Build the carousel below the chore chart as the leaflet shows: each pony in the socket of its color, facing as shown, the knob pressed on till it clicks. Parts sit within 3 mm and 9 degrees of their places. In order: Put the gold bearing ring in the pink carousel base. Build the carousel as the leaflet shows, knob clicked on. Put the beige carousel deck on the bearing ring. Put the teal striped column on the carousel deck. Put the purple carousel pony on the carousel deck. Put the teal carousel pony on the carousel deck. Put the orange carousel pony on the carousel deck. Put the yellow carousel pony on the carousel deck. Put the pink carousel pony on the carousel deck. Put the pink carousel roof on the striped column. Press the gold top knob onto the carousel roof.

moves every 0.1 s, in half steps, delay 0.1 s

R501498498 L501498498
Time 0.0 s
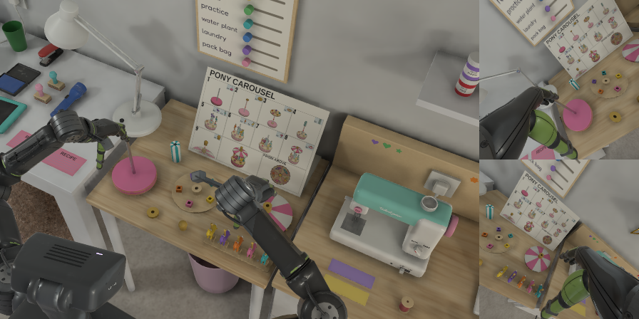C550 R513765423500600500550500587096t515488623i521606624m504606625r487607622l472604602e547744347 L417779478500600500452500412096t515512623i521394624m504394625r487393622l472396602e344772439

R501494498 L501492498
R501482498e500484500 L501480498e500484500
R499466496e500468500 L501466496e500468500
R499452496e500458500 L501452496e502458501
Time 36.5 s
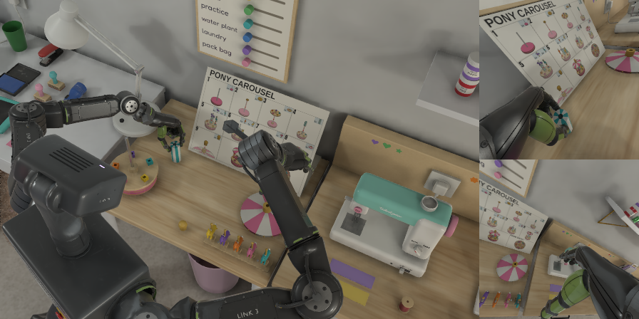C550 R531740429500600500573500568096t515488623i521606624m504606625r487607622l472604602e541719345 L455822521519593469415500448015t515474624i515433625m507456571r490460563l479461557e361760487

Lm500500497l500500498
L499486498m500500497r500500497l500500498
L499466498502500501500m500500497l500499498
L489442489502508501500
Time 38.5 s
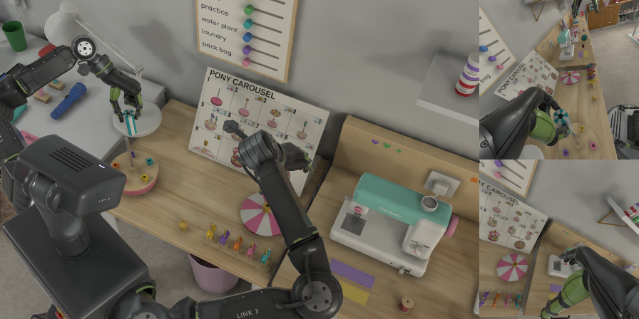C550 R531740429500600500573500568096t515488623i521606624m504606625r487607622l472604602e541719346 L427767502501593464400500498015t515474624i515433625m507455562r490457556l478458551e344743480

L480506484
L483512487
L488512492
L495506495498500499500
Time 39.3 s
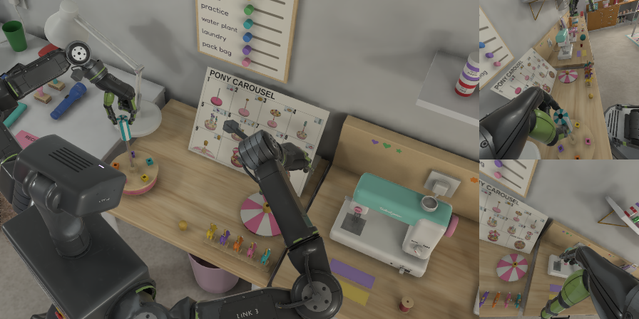C550 R531740429500600500573500568096t515488623i521606624m504606625r487607622l472604602e541719345 L423770500501593463400500498015t515474624i515433625m507455562r490457556l478458551e339741476

L501498498
L501500498
L501504498
L499506498
L499504498
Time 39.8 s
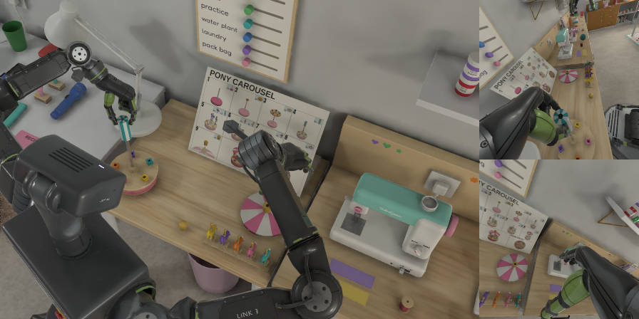C550 R531740429500600500573500568096t515488623i521606624m504606625r487607622l472604602e541719345 L423771500501593463400500498015t515474624i515433625m507455562r490457556l478458551e339741477

L499504498
L501504496
L501504496
hold
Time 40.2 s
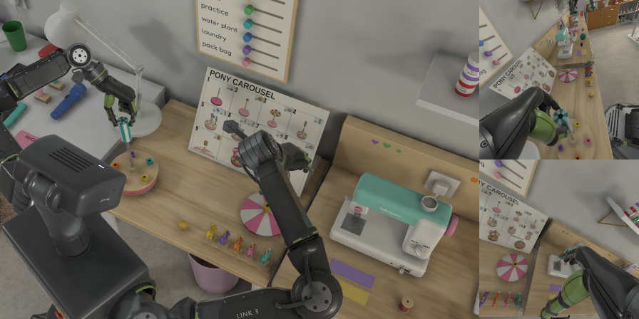C550 R531740429500600500573500568096t515488623i521606624m504606625r487607622l472604602e541719345 L423773500501593464400500498015t515474624i515433625m507455562r490457556l478458551e339741476

hold
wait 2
L499512498
L499532498
L501550496
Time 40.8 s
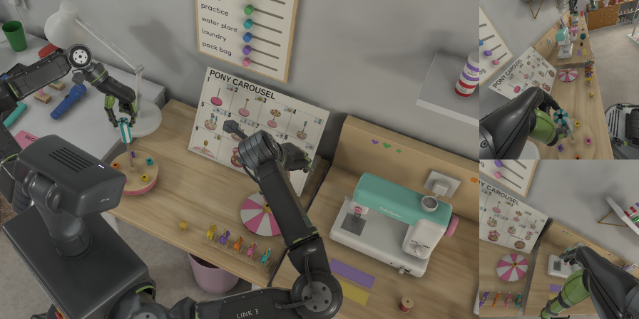C550 R531740429500600500573500568096t515488623i521606624m504606625r487607622l472604602e541719345 L423774500501593464400500497015t515474624i515433625m507455562r490457556l478458551e339741476

L501560496
L499568498
L499570498
L501568498
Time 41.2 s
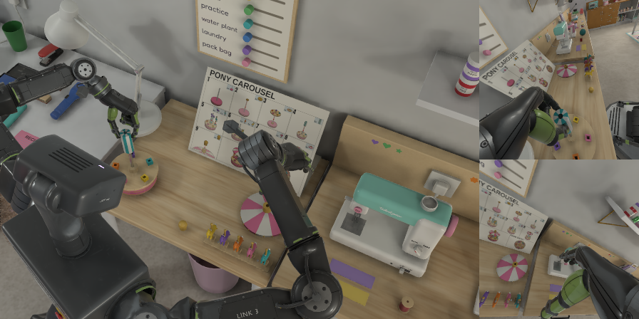C550 R531740429500600500573500568096t515488623i521606624m504606625r487607622l472604602e541719345 L423788500501593463400500498015t515474624i515433625m507455562r490457556l478458551e338741476

L501564498
L499554498
L499540496
L501526496
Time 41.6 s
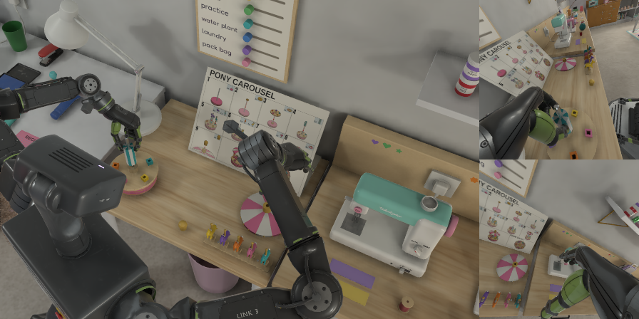C550 R531740429500600500573500568096t515488623i521606624m504606625r487607622l472604602e541719345 L423803500501593463400500498015t515474624i515433625m507455562r490457556l478458551e340744477

L501514498
L499504498502500501500
hold
hold
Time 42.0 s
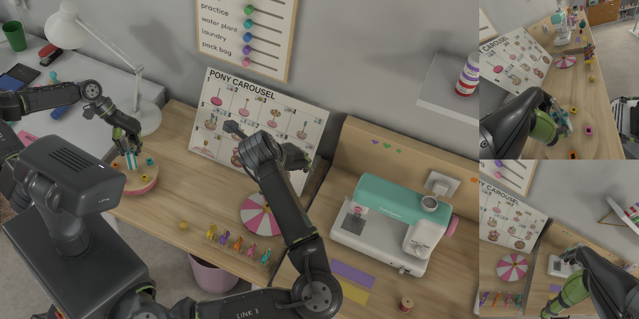C550 R531740429500600500573500568096t515488623i521606624m504606625r487607622l472604602e541719345 L423806500501593464400500498015t515474624i515432625m507455562r490457556l478458551e340744477

L501498498
Lt501494499i501506499
Lt500498500i500502500
Lt500501500i500499500
Lt500503500i500497500
Lt500505500i500495500
Lt500508500i500492500m500501505r500502504l500501501
Lt500506500i500495500m500501506r500501503l501502505
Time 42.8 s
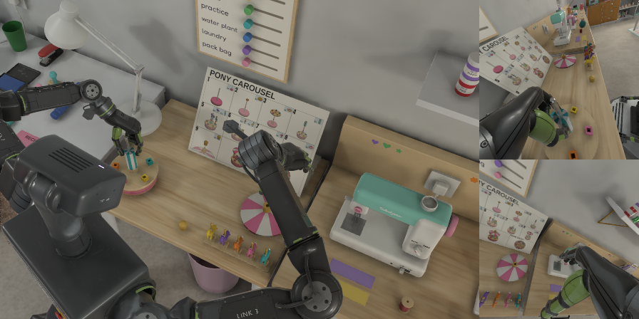C550 R531740429500600500573500568096t515488623i521606624m504606625r487607622l472604602e541719346 L423806500500593464400500498020t516477624i515429625m507455562r490457556l478458551e340744477

Lt499504500i500497500m500500506r500502507l500501504
Lm499500506r500500504l500501503
Lm499500505r500500504l500500502
L500496500m500501505r500500502
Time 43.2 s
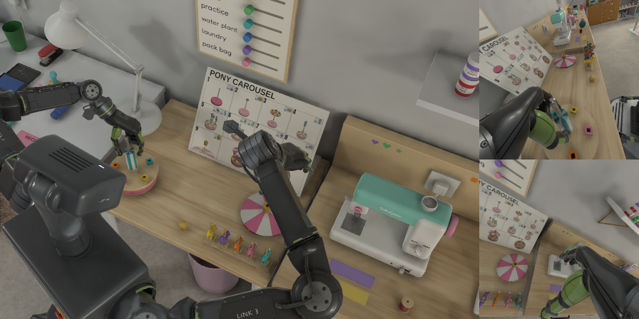C550 R531740429500600500573500568096t515488623i521606624m504606625r487607622l472604602e541719345 L423806500500593464400500498028t515483624i515424625m507456569r490459562l478460555e340744477

L499484510r500500502l501500502
L500470521m500500501r500500502
L513464527r500500502l500500502
L531466523502500499500r500501501
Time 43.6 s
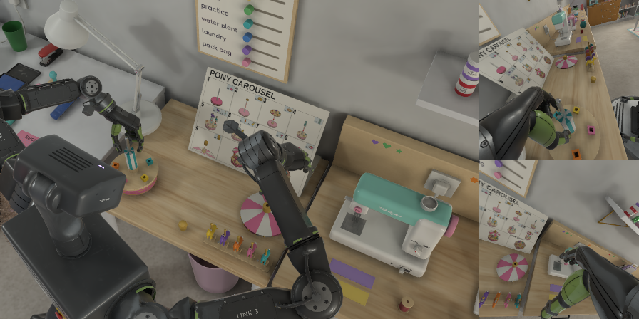C550 R531740429500600500573500568096t515488623i521606624m504606625r487607622l472604602e541719345 L423803502501593464400500498028t515483624i515424625m507457574r490459565l479460558e340744477

L565480505508500500500r500501501l500500501e536516527
L594496482512500501500
L598502444515500500500
L586506412515500500500l501501501
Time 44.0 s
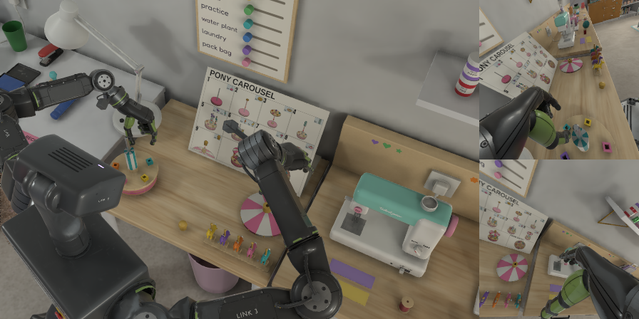C550 R531740429500600500573500568096t515488623i521606624m504606625r487607622l472604602e541719345 L439800503500595470400500498028t515483624i515424625m506456574r490460566l478460559e350749484

L577506395513500499500
L573504392513500499500
L573506392513500499500
L573506393513500499500e568522525
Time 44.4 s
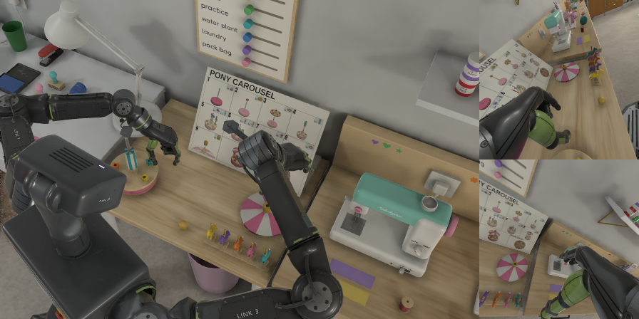C550 R531740429500600500573500568096t515488623i521606624m504606625r487607622l472604602e541719345 L454802484500598478400500498028t515483624i515424625m506456574r490460566l479461560e355752486

L575506394513500499500
L575506392515500500500
L573506393515498500500
L572506395513498499500
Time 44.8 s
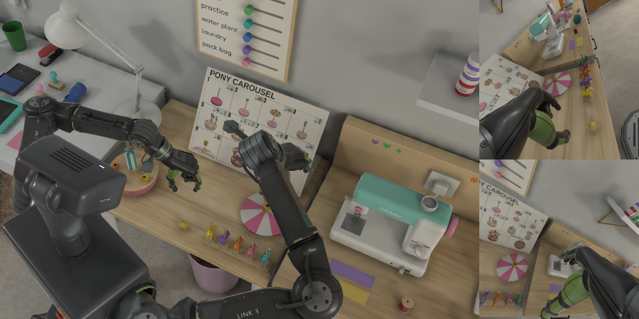C550 R531740429500600500573500568096t515488623i521606624m504606625r487607622l472604602e541719346 L470804461500599488400499498028t515483624i515424625m506456574r490460566l479461560e374759491

L573506402513500499500
L568504413513500499500
L551504435509500498500e598514477
L532502459504500499500
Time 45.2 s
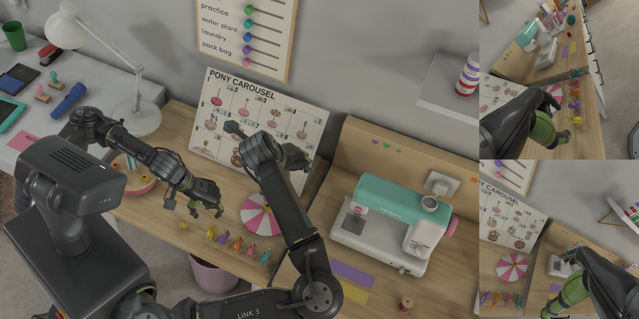C550 R531740429500600500573500568096t515488623i521606624m504606625r487607622l472604602e541719346 L487805441500600498400500498028t515483624i515424625m506456574r490460566l479461560e403767489

L514500481
hold
L498498499
hold
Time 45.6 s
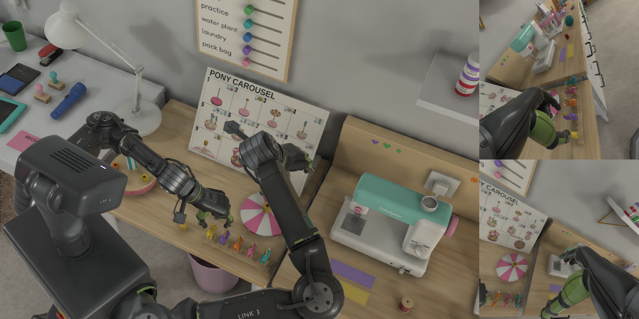C550 R531740428500600500573500568096t515488623i521606624m504606625r487607622l472604602e541719345 L491806435500600500400500498028t515483624i515424625m506456574r490460566l479461560e411767487

L500500500t500494500i500506500
L510508503t500488500i500512500
L521518506502500501500t500488500i500512500
L529528508t500496500i500502500
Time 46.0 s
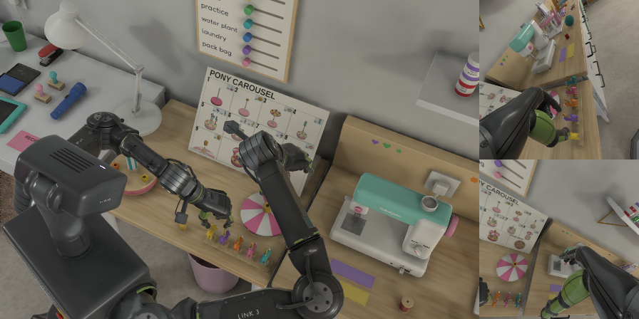C550 R531740428500600500573500568096t515488623i521606624m504606625r487607622l472604602e541719345 L493807436500600500400500498017t515476624i515431626m506456574r490460566l479461560e412768487

L529536508501500498500t500496499i500505499m500500499r500500499l500499499
L517540505t500497500i500503500m500500501r500500499l500499500
L504540501t500498499i500504499m500501500
L499536498t501494499i501506499m500500498r500500498l500500498
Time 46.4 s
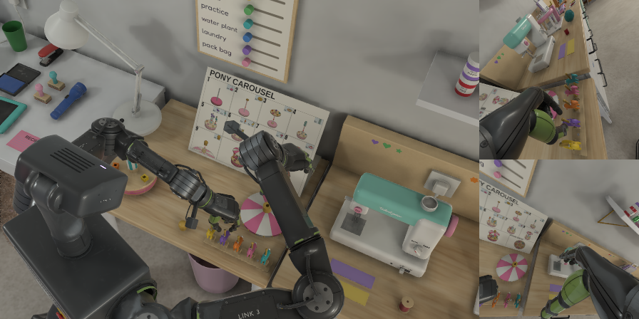C550 R531740428500600500573500568096t515488623i521606624m504606625r487607622l472604602e541719345 L498817437500600500400500498008t515470624i515437625m506457574r490460565l479460560e413773484

L498530499t501500500i500501500m500499500r500500501l500501500
L498516499t500496499i500504499m500500499r500500499l500500499
Lt499501501i499498501m500500502r500500501l500500501
Lt500499500i500502500m500500501
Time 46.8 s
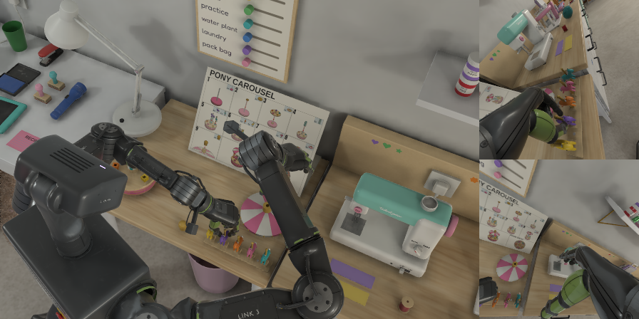C550 R531740428500600500573500568096t515488623i521606624m504606625r487607622l472604602e541719345 L498821437500600500400500498004t516467623i516440624m506456573r490460565l479461559e412775484

Lt500503501i500497501r500500501
Lt500501500i500498500
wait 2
L498498501
hold
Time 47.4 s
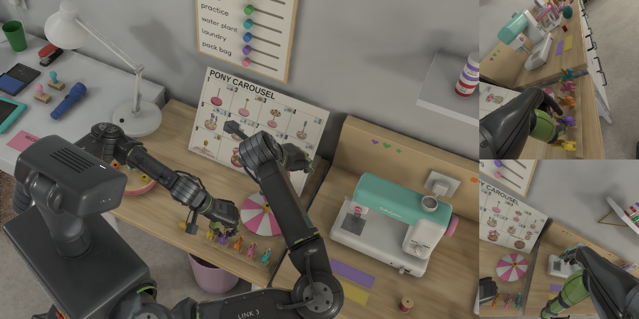C550 R531740428500600500573500568096t515488623i521606624m504606625r487607622l472604602e541719345 L498821437500600500400500498007t515469624i516438625m506456574r490460566l478461559e412775484

hold
hold
L499500498t500496500i500503500
hold
L499498498i500504500
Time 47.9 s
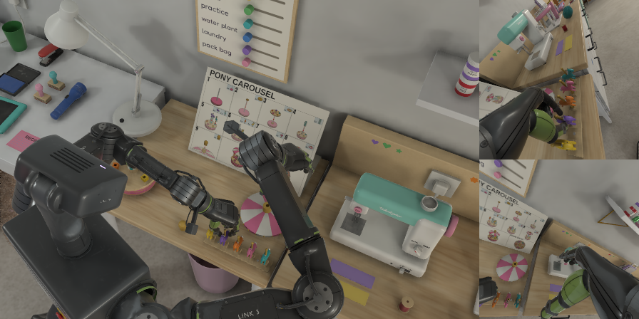C550 R531740428500600500573500568096t515488623i521606624m504606625r487607622l472604602e541719345 L498821437500600500400500498003t515466624i516440625m506456574r490460566l478461559e412775484

Lt500497500i500504500
Lt500497500
Li501504500
Lt500497500i501504500
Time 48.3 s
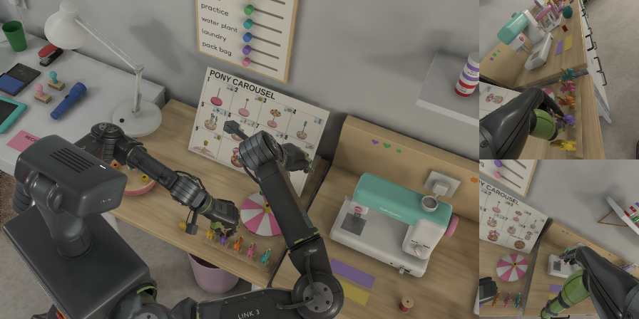C550 R531740428500600500573500568096t515488623i521606624m504606625r487607622l472604602e541719345 L498821437500600500400500498000t515463624i516443625m506456574r490460566l478461559e412775484

Lt500497500i501504500
Lt500499500i500502500
Lt500495498i500505498m500500498r500500498l500500498
Lm500500497r500500497
Lt501493498i501506498m500500497l501500497
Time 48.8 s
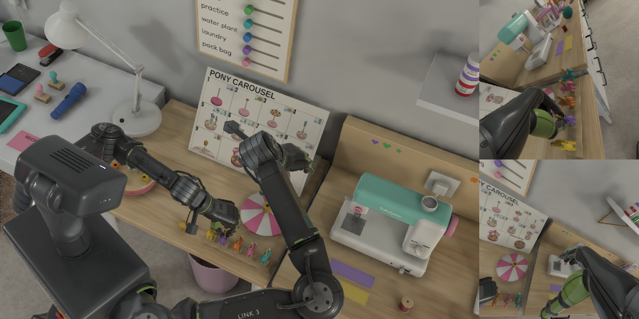C550 R531740428500600500573500568096t515488623i521606624m504606625r487607622l472604602e541719345 L498821437501600500400501498000t515463624i516445626m506456574r490460566l478461559e412775484

Lm500500497r500500497
Lm500500497r500500497l501499498
Li501506498m500500497l500499498
L498496499
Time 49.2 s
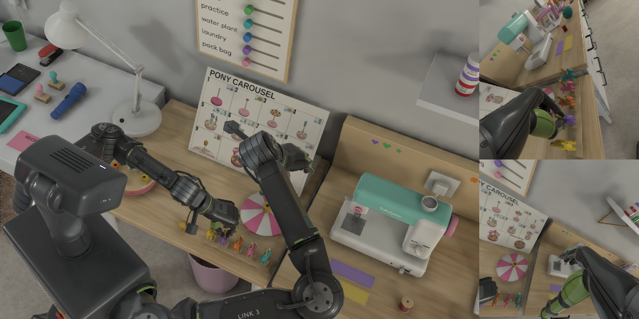C550 R531740428500600500573500568096t515488623i521606624m504606625r487607622l472604602e541719345 L498821437500600500400500498000t515462624i516445626m506456569r490460561l479460556e412775484

L498482499m500500497r500499498l500499498
L498464499
L496452505499502502500e505468514
L495448519499506502500
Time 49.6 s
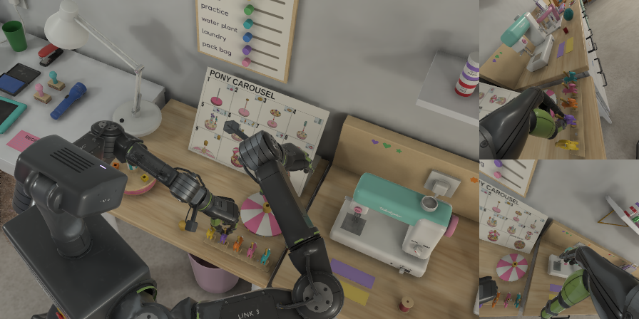C550 R531740428500600500573500568096t515488623i521606624m504606625r487607622l472604602e541719345 L498815438500600500400500498000t515462624i516445626m506456566r490459559l479459553e413772485

L491448549500514500500
L480452580500522500500
L455462596500530500500
L430478597500532500500
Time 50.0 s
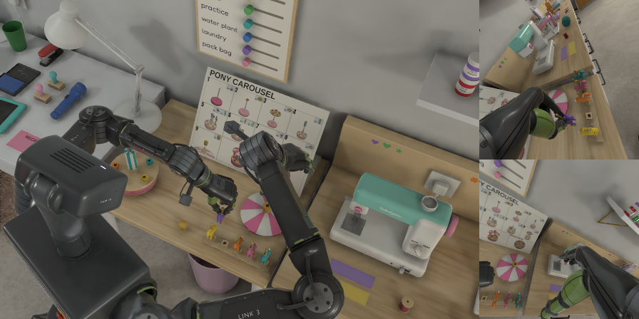C550 R531740428500600500573500568096t515488623i521606624m504606625r487607622l472604602e541719345 L495806450500600500401500511000t515462624i516445626m506456566r490459559l479459553e407764489

L416490595500532500500
L409496589500532500500
L408498587500532500500
L410498587500532500500
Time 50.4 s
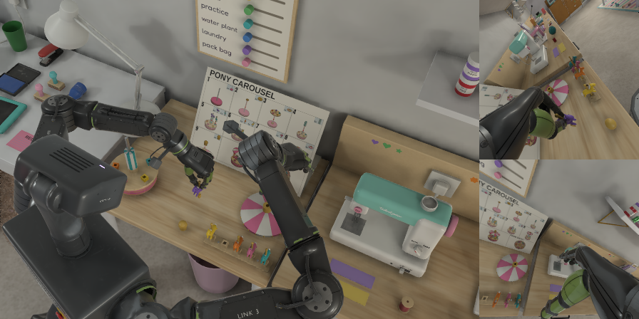C550 R531740429500600500573500568096t515488623i521606624m504606625r487607622l472604602e541719345 L476804471500600501406500534000t515462624i516446626m506456566r490459559l479459553e383758493

L410500587500532500500
L410500585499532502500
L408498587499534502500e459482491
L408498587500534500500
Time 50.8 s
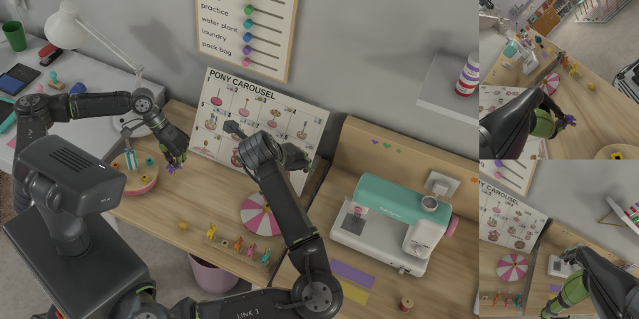C550 R531740429500600500573500568096t515488623i521606624m504606625r487607622l472604602e541719345 L456804490500600500417500556000t515462624i516445626m506456566r490459559l479459553e366755490

L409498583500532500500
L405498575499532502500
L401496560501532502500
L401496543501530502500
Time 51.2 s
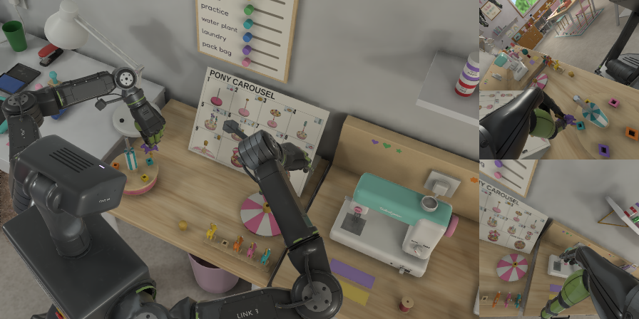C550 R531740429500600500573500568096t515488623i521606624m504606625r487607622l472604602e541719346 L435804508501600500432501574000t515462624i516446626m506456566r490459559l479459553e360753488

L423496524501524502500
L450496509501516502500
L475498499
L492498498499502502500
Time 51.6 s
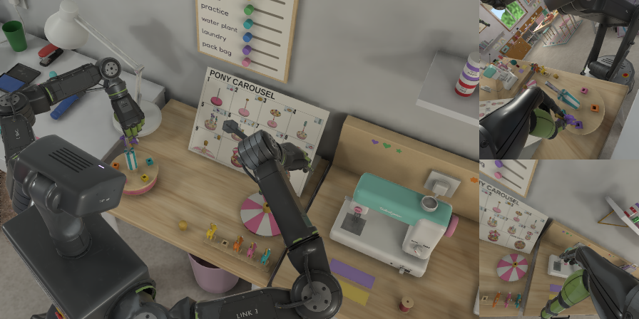C550 R531740429500600500573500568096t515488623i521606624m504606625r487607622l472604602e541719345 L420803513501600501444500583000t515462624i516445626m506456566r490459559l479459553e355751486

hold
hold
hold
L501498496
L502498494
